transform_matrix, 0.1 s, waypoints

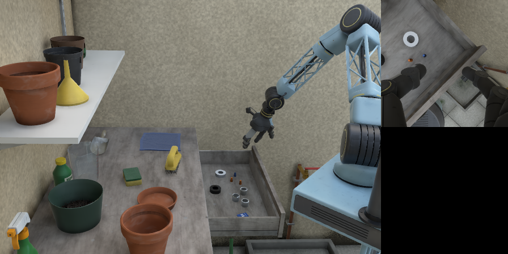R 654 -286 184, 37 -4 -93, -5 -100 2, 64, tips 0 -45 175, 30 124 157, 0 43 178, -30 124 157. Camera -246 1177 993, 61 -68 -40, -74 -67 2
matrix: 0.928 -0.054 0.369 0.654 -0.043 -0.998 -0.038 -0.286 0.371 0.020 -0.929 0.184; gripper: 0.064; thumb: 0.000 -0.045 0.175; index: 0.030 0.124 0.157; middle: 0.000 0.043 0.178; ring: -0.030 0.124 0.157

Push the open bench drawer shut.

matrix: 0.907 0.032 0.419 0.604 0.031 -0.999 0.008 -0.349 0.419 0.006 -0.908 0.183; gripper: 0.065; index: 0.030 0.125 0.158; ring: -0.030 0.124 0.158
